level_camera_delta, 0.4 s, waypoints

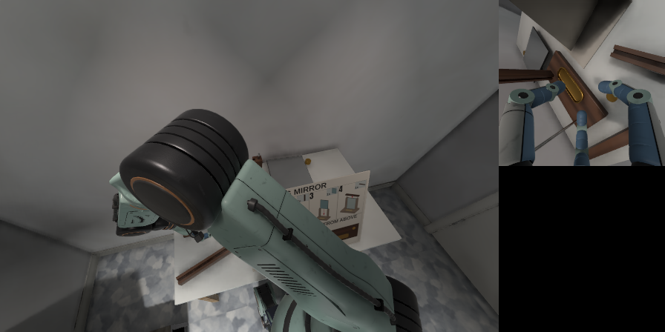R -127 630 250, 58 76 29, -72 65 -24, 58, tips 0 -37 146, 32 19 146, -32 19 146. Base. Camera 758, 0 80 60, 100 0 0

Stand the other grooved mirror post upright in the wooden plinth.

R469511452529537521501t500500500i501500500m500500500
